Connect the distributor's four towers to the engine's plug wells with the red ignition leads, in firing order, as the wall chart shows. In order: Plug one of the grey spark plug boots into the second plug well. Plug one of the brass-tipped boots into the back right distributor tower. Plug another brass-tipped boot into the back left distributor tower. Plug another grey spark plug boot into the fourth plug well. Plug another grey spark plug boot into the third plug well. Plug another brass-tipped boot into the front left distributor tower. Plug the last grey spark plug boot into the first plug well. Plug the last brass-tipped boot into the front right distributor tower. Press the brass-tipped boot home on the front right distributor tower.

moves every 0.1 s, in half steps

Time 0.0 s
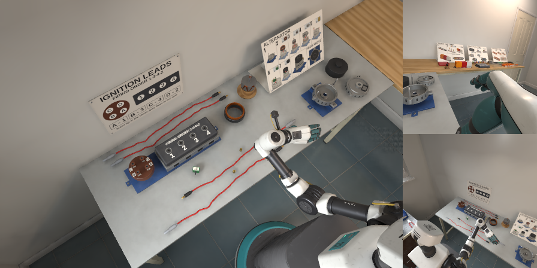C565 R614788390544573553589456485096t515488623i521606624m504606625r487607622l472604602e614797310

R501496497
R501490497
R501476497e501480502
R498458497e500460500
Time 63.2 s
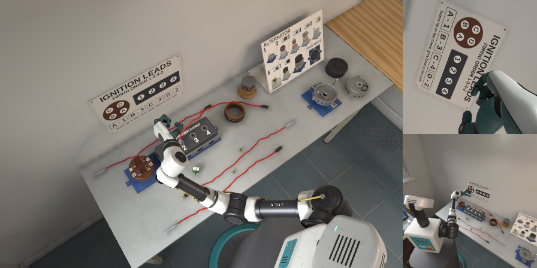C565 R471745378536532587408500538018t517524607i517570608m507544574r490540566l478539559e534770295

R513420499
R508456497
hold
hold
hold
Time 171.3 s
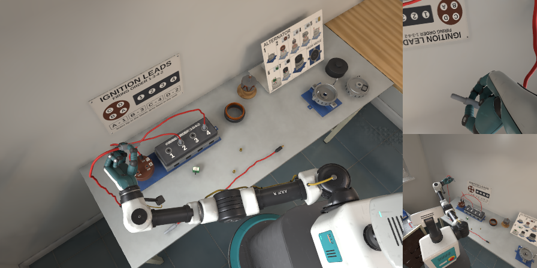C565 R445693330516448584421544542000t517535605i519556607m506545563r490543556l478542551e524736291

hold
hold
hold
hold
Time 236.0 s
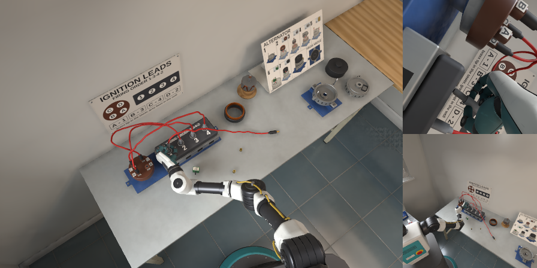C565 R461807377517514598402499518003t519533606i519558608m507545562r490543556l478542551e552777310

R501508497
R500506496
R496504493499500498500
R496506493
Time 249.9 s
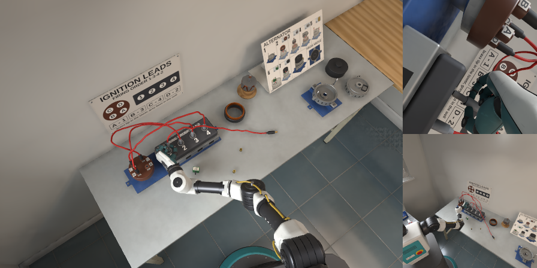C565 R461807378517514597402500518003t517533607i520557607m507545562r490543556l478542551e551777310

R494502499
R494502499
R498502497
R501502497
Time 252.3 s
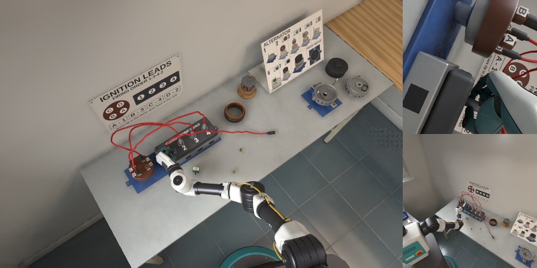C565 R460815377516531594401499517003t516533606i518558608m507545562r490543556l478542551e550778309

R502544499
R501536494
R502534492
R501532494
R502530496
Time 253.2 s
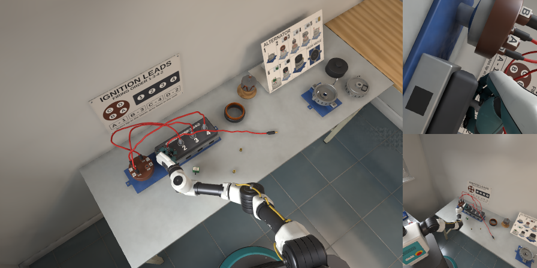C565 R460816377516531594401499517003t514534606i519558607m507545562r490543556l478542551e549778308

R501502494
hold
hold
R501496494499502498500
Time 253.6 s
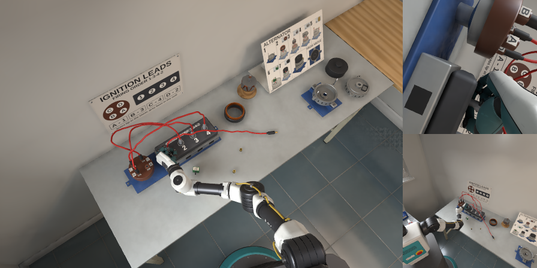C565 R460816377516531594401499517003t515533606i519558608m507545562r490543556l478542551e550778308

R501488497498502497500
R501488497t504520488i504481487
hold
hold
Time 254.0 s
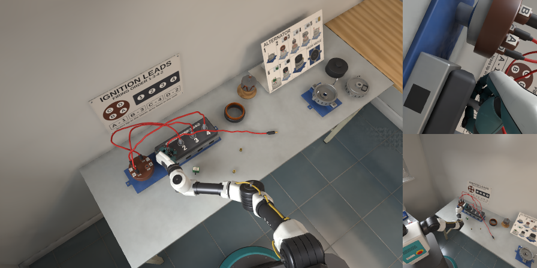C565 R460816377517532593402501518003t516533606i519558608m507545562r490543556l478542551e551777309

R501494497t503516491i503485491
R501498497t501505498i501494498
Rt500499500i500501500
Rt500496501i500503500
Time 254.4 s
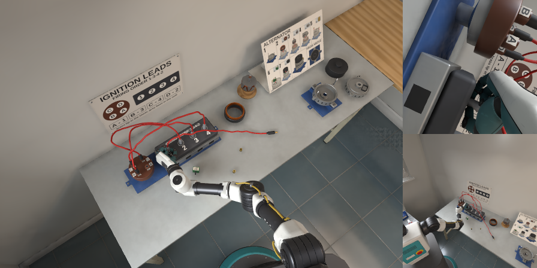C565 R460816377517532593402501518004t516533607i518559609m507545562r490543556l478542551e550778309

R500496496t500495501i500504499
R500496493t500489500i499511499m500499505r500498503l500499501
R499492484m500498507r500499503l501498505
R499488477t501497499i499506500m500498508r500498506l500499504
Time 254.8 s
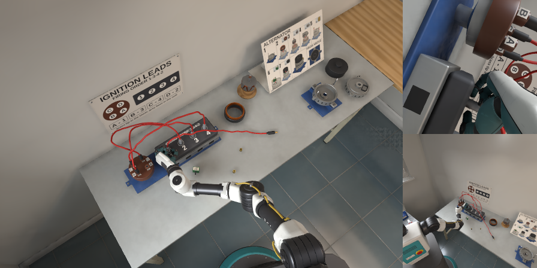C565 R460815376517532593402501518019t516522607i518569607m507544567r490542558l478540553e550778309

R496482464m500500506r500500504l500499503
R496480460m500501505l500500502
R497486469r500500502
Rr500500502l501500502
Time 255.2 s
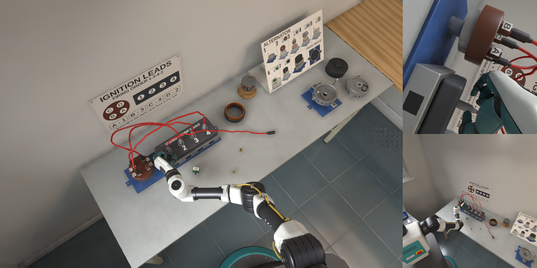C565 R459812370517532593402501518018t517524607i517570608m507544573r490541562l478540556e551779308

Rr500500502
Rr500500502l500500502
Rl500500502
R506484487498502504500
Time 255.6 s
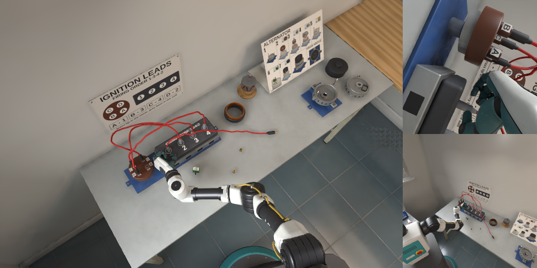C565 R459813369517532593402501518018t517524607i517570608m507544574r490541565l478539559e551779308

R519464469494506509500r500499501
R539454454486512511500
R564460448477516512500
R576474445472516508500
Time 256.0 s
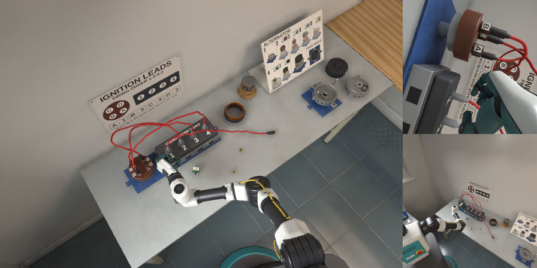C565 R466807362520541589403496524018t517524607i517570608m507544574r490540566l478539559e558774315

R576490445473514503500
R557498455480510498500
R531500474489506498500
hold
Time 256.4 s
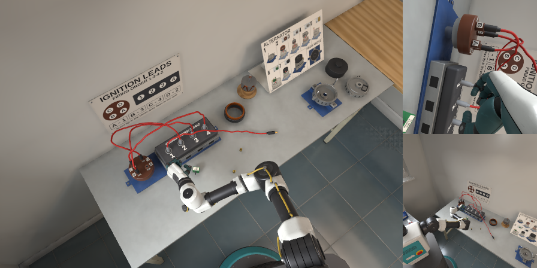C565 R477806354525553581405498530018t517524607i517570608m507544574r490540566l478539559e565763324

hold
hold
hold
hold
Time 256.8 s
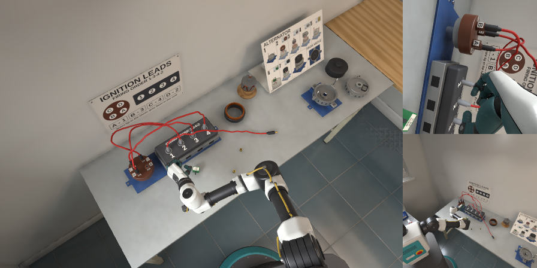C565 R477806353526554580405499531018t517524607i517570608m507544574r490540566l478539559e564763324

B501500497
B502500489
B504500478
B507499466
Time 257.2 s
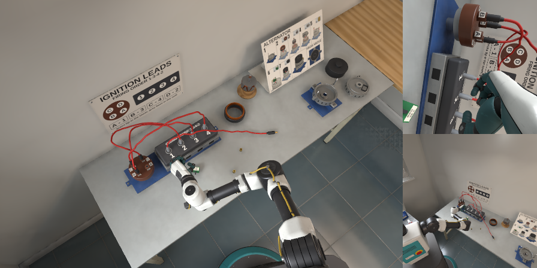C565 R482806358529554579406499535018t517524607i517570608m507544574r490540566l478539559e567763324

B510499454
B512499444
B513499436
B514498429
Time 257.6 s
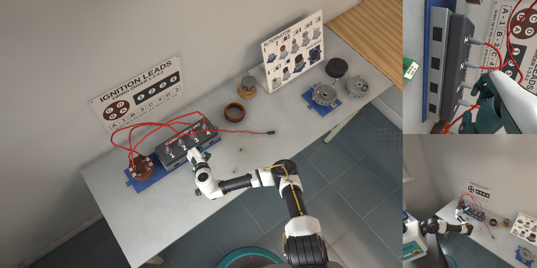C565 R503806373542554573414499550018t517524607i517570608m507544574r490540566l478539559e580763325

B516498423
B516498420
B516498420
B516498421
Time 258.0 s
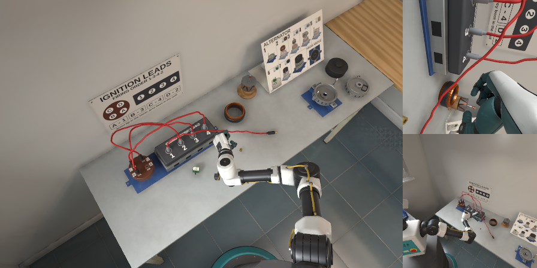C565 R536806387558554562428499569018t517524607i517570608m507544574r490540566l478539559e600763323

B516498422
B515498427
B514498434
B512499442
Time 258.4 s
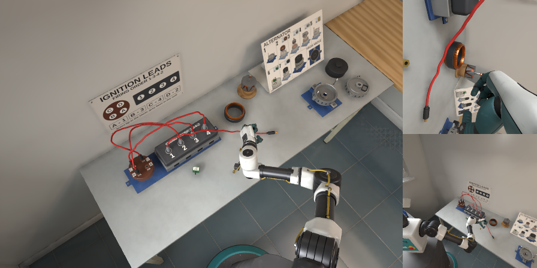C565 R567806393569554548443499582018t517524607i517570608m507544574r490540566l478539559e618763317

B510499452
B508500462
B505500474
B502500487
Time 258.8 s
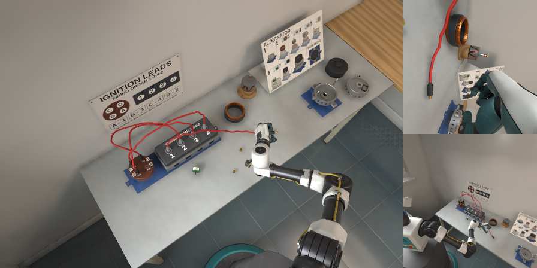C565 R583806393574554541452499588018t517524607i517570608m507544574r490540566l478539559e626763312

hold
hold
hold
R509508514495508508500
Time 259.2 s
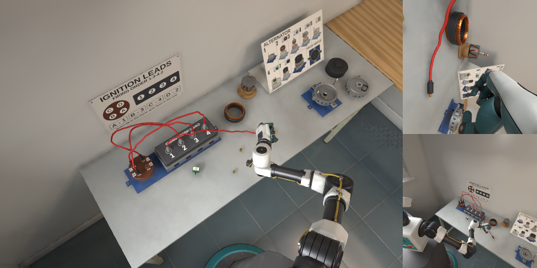C565 R583806393574554541452499588018t517524607i517570608m507544574r490540566l478539559e627763312

R520520528492516517500
R530528540489524524500
R536530541488526526500
R536530541489528528500
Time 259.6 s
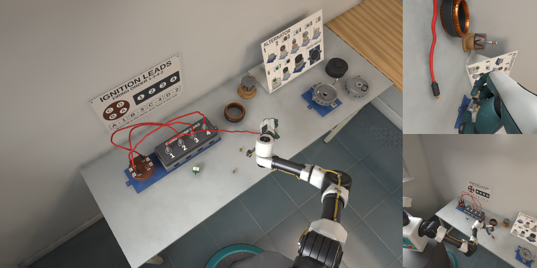C565 R589813400569568525467500594018t517524607i517570608m507544574r490540566l478539559e625761315

R535528537492528529500
R532530532494528528500
R529532527494524525500
R522540519496518519500
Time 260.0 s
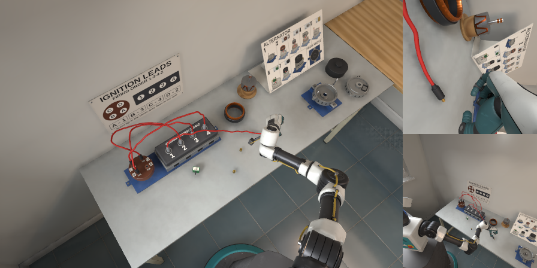C565 R595820406559580510484500599018t517524607i517570608m507544574r490540566l478539559e621762316

R512542511499512513500
R504530502499508506500
hold
R499496498500500500500
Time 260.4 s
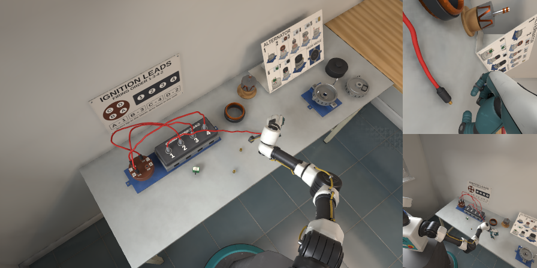C565 R596826407556582506489500599018t517524607i517570608m507544574r490540566l478539559e617767315

hold
hold
R492512498
R486530500501498502500
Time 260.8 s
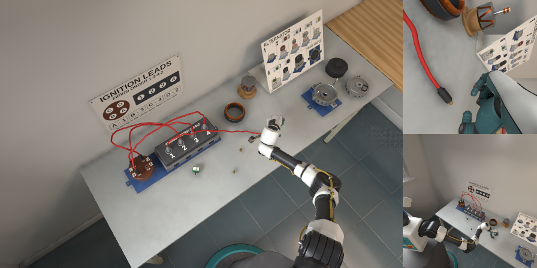C565 R596828407556583506489500599018t517524607i517570608m507544574r490540566l478539559e617767315

R483546499
R488546500501498502500
R492544498501500502500
R498536497
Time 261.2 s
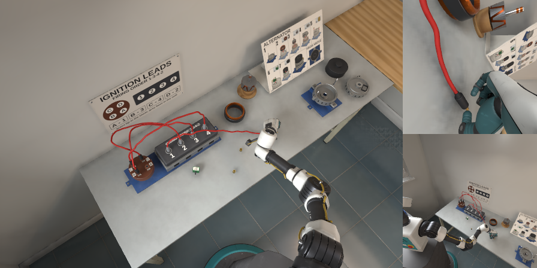C565 R593837408555583507488500599018t517524607i517570608m507544574r490540566l478539559e609775312

R498526497
R501518497
hold
R501500497
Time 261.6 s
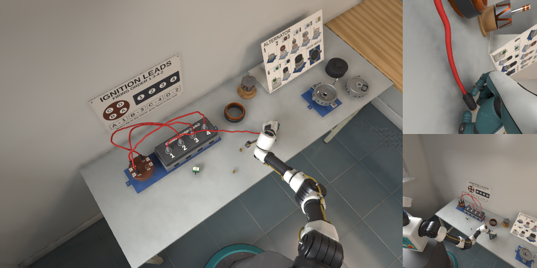C565 R594841408555583507488500599018t517524607i517570607m507544574r490540566l478539559e606777311

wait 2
Rt501505500i500495500
hold
R499498498
Ri501495500
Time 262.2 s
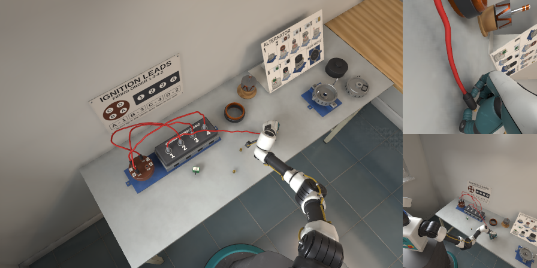C565 R594841408555583507488500599012t517528606i517566607m507544574r490540566l478539559e606777311

hold
Rt500497500i501495500
Ri500496501
Ri500496501
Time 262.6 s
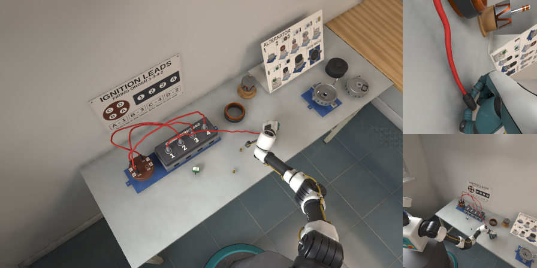C565 R594841408555583507488499599010t517527606i518561607m507544574r490540566l478539559e606777311

Ri500496501
Rt500499500i501495500
Ri501495500
Rt500501500i500499500
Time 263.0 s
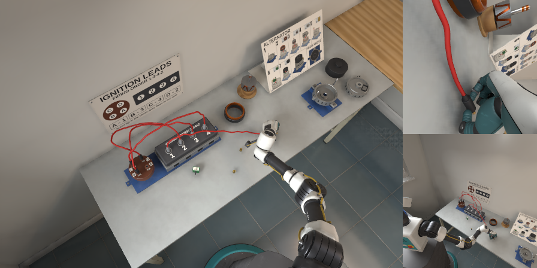C565 R593840408555583507488499599010t517525606i519556608m507544574r490540566l478539559e606777311

Rt501508498i501495497m500500499r500500499l501500499
Rt501516494i502489492m500500497r500500497l501500497
Rt502519491i504484488
Rm500500497r500500497
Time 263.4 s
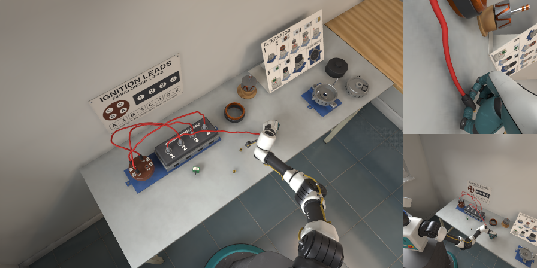C565 R594840408555583507488499599004t517531606i520556607m507544572r490540563l479540557e606777311

Rt502517491i503480488m500500497r500500497l501500498
Rm500500497l501501498
Rm500500497r500500497l500501498
Rt502516490m500500497r500501497l500500498
